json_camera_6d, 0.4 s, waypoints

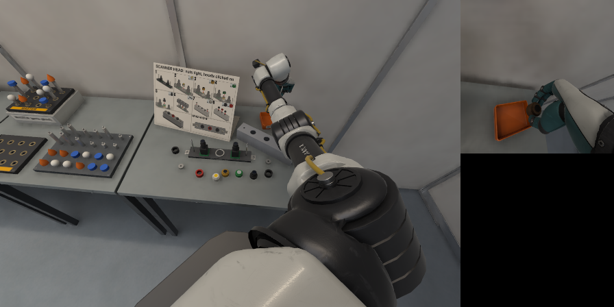R 222 -267 890, 1 60 80, 58 -65 49, 25, tips 15 27 124, 24 66 125, 6 67 125, -10 43 56, -22 42 51. Base. Head -41 53. Camera 1539, 0 -60 -80
{"arm": {"position": [0.222, -0.267, 0.890], "rotation": [-0.812, -0.463, 0.355, 0.584, -0.650, 0.486], "gripper": 0.025, "thumb": [0.015, 0.027, 0.124], "index": [0.024, 0.066, 0.125], "middle": [0.006, 0.067, 0.125], "ring": [-0.010, 0.043, 0.056], "little": [-0.022, 0.042, 0.051]}, "base": [0.000, 0.000, 0.000], "head": [-0.719, 0.921]}

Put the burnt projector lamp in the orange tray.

{"arm": {"position": [0.222, -0.251, 0.910], "rotation": [-0.812, -0.463, 0.355, 0.584, -0.650, 0.486], "gripper": 0.010, "thumb": [0.015, 0.038, 0.121], "index": [0.023, 0.059, 0.124], "middle": [0.006, 0.063, 0.124], "ring": [-0.010, 0.043, 0.056], "little": [-0.022, 0.042, 0.051]}, "base": [0.000, 0.000, 0.000], "head": [-0.719, 0.920]}
